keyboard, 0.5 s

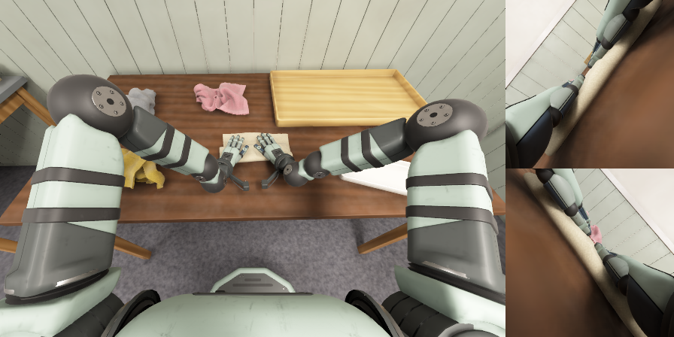R 53 552 430, -14 91 40, -31 -42 85, 24, tips 47 88 62, 23 121 82, 3 128 86, -14 121 82. L -60 552 418, 9 91 41, -18 42 -89, 24, tips 47 -87 62, 22 -120 81, 3 -128 86, -15 -122 82. Base. Head 0 55. Camera 523, 0 82 57, 100 0 0

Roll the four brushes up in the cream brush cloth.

R> a1 w12 thumb 0 -1 1 L> a1 f1 w13 thumb -1 0 0
